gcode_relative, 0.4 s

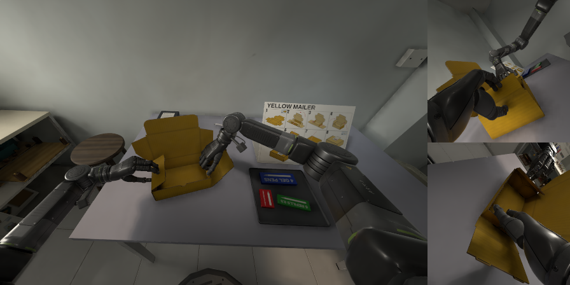R 520 -153 59, 2 -22 -98, -4 98 -22, 0, tips 65 95 79, 23 81 105, 5 84 111, -13 78 105, -32 69 91. L 509 116 86, 2 -77 -64, -2 64 -77, 44, tips 15 -17 124, 23 -77 125, 6 -76 125, -10 -40 66, -21 -39 60. Base. Head -15 36. Camera 132 -21 562, 72 -21 -67, -25 -97 3

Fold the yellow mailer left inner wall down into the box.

T1 M100 (ring) 1.1 0.4 1.3
T2 G91 G1 X-0.4 Y-1.8 Z-0.5 A3.0 B0.3 C0.0 S44.1
